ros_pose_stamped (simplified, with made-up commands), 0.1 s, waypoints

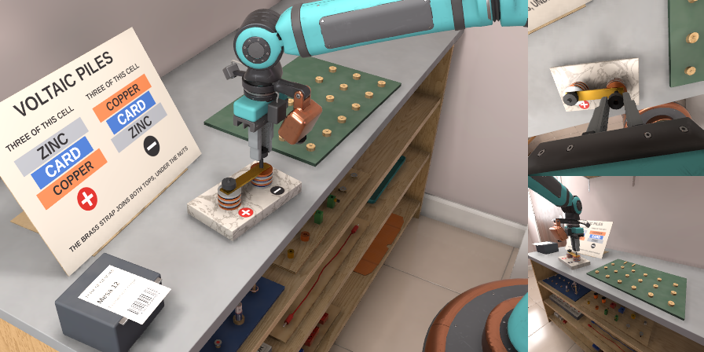R 565 372 105, 0 0 -100, 24 -97 0, 25. Camera -182 1039 775, 60 -54 -59, -67 -75 1
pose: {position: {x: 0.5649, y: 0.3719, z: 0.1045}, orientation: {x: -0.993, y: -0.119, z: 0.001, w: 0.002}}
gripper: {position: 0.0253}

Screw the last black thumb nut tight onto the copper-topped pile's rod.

pose: {position: {x: 0.5651, y: 0.3715, z: 0.0914}, orientation: {x: -0.993, y: -0.119, z: 0.001, w: 0.002}}
gripper: {position: 0.0000}
